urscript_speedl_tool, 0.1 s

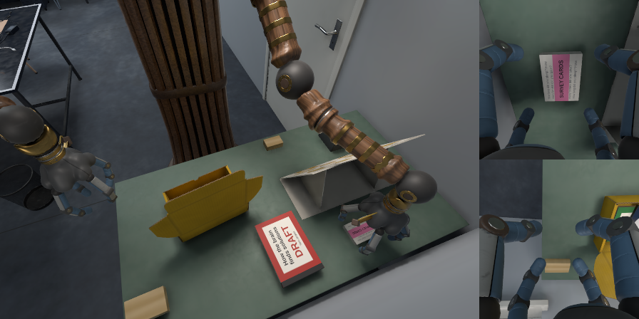R -443 628 324, 12 99 -10, 94 -15 -31, 76, tips 0 -48 179, 47 0 179, 0 47 178, -47 0 179. L 416 789 277, 0 100 0, -91 0 42, 141, tips 0 80 179, 80 0 179, 0 -80 179, -80 0 179. Base. Camera 849, -2 81 58, 100 2 0

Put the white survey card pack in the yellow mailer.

speedl(in_tool([0.000, 0.000, 0.000, 0.00, 0.00, 0.00]), a=5) # right
rq_move(156) # right
set_thumb([0.000, 0.000, 0.000]) # right
set_index([0.000, 0.000, 0.000]) # right
set_middle([0.000, 0.000, 0.000]) # right
set_ring([0.000, 0.000, 0.000]) # right
speedl(in_tool([-0.005, -0.002, 0.023, 0.00, 0.00, 0.00]), a=5) # left
rq_move(71) # left
set_thumb([0.000, 0.000, 0.000]) # left
set_index([0.000, 0.000, 0.000]) # left
set_middle([0.000, 0.000, 0.000]) # left
set_ring([0.000, 0.000, 0.000]) # left
set_base([0.000, 0.000, 0.00])
